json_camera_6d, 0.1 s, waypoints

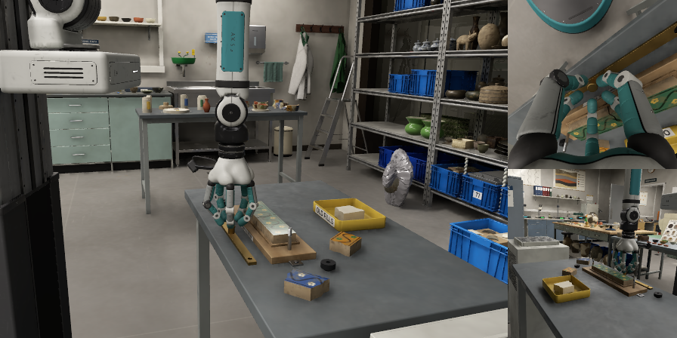R -53 116 1051, -2 97 23, 95 -5 30, 33, tips 0 -25 146, 23 -8 146, 14 20 146, -15 20 146, -23 -7 146. Base. Camera 397, 2 -97 -23
{"arm": {"position": [-0.053, 0.116, 1.051], "rotation": [-0.301, -0.222, 0.927, 0.954, -0.053, 0.296], "gripper": 0.033, "thumb": [0.000, -0.025, 0.146], "index": [0.023, -0.008, 0.146], "middle": [0.014, 0.020, 0.146], "ring": [-0.015, 0.020, 0.146], "little": [-0.023, -0.007, 0.146]}, "base": [0.000, 0.000, 0.000]}

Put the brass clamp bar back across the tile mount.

{"arm": {"position": [-0.053, 0.134, 1.056], "rotation": [-0.301, -0.225, 0.927, 0.953, -0.055, 0.297], "gripper": 0.034, "thumb": [0.000, -0.025, 0.146], "index": [0.024, -0.008, 0.146], "middle": [0.015, 0.020, 0.147], "ring": [-0.015, 0.020, 0.147], "little": [-0.024, -0.008, 0.147]}, "base": [0.001, 0.000, 0.001]}
